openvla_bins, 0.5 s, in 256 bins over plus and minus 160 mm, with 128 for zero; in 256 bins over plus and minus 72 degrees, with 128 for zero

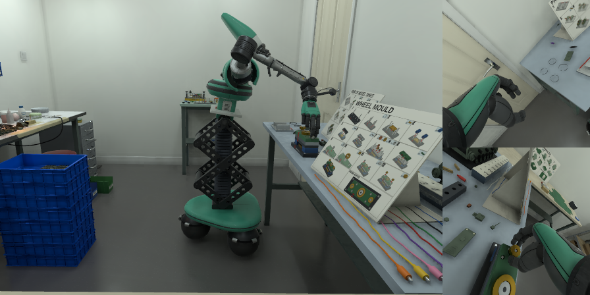R 394 -63 1259, -1 96 27, -11 26 -96, 26, tips 14 26 125, 24 66 126, 6 68 125, -10 43 56, -22 42 51. L 384 -528 2129, 0 96 26, -97 -7 24, 36, tips 15 -21 124, 24 -72 125, 6 -73 126, -10 -40 66, -21 -39 60. Base. Camera 1164, 2 -97 -26

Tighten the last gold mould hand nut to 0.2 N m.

128 128 129 129 42 104 86 128 126 128 128 131 128 128 130 128 128 126 136 128 127 133 128 128 128 128 128 128 95 128 128 128 128 128 128 128 128 128 128 128 128 128 128 128 128 128 128
